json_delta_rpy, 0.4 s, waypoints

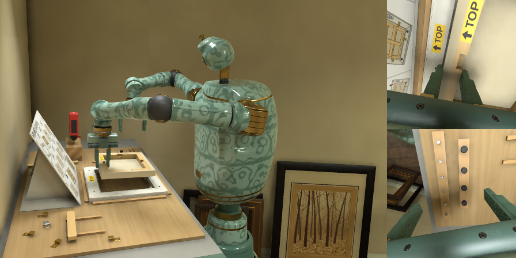R 356 -404 1043, 1 0 -100, 99 17 1, 110. L 537 -56 986, 1 0 -100, -100 -1 -1, 29. Base. Camera 678 1319 1450, -34 -91 -22, -94 34 5

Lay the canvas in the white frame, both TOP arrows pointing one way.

{"right": {"rotation": {"roll": -0.1, "pitch": 0.2, "yaw": -0.1}}, "left": {"position": {"x": -0.7, "y": 0.0, "z": 1.9}, "rotation": {"roll": 0.0, "pitch": -0.2, "yaw": -0.1}, "grip": 0.00}, "base": {"forward": 0.3, "left": -0.2, "turn_left": 0.0}}
